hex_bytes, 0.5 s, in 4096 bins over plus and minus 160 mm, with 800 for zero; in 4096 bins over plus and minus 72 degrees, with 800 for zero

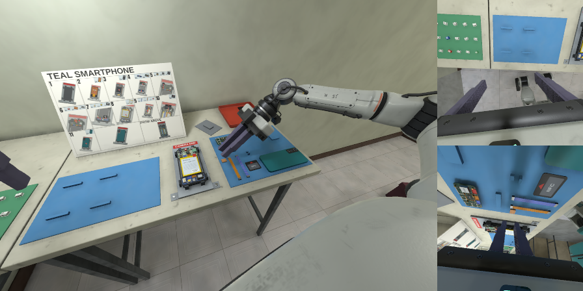R 18 352 363, -67 71 -22, 31 1 -95, 20. L -385 199 104, 0 100 0, 88 0 48, 128. Head -28 42. Camera 407, 0 67 74, 100 0 0

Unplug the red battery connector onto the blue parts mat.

69477F85F807A5D4A5D7B800800800800800800000800800
